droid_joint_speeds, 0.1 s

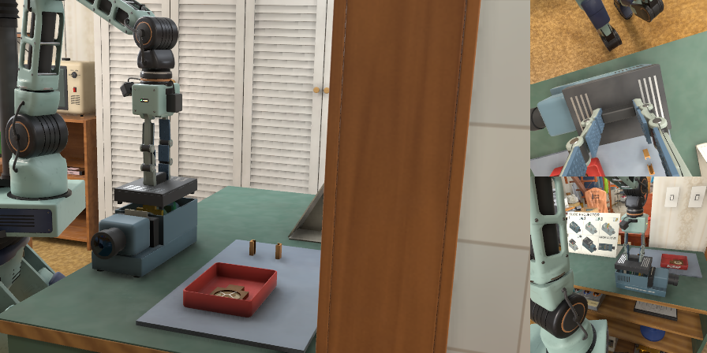R joints 32 4 -4 111 1 65 -16, 346 -231 169, 0 1 -100, 36 93 1, 49. Torso joints 232. Camera 514 -1510 436, 4 98 -21, 100 -4 3

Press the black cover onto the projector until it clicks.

[0.00, 0.00, 0.00, 0.00, 0.00, 0.00, 0.00, 0.72, 0.000]
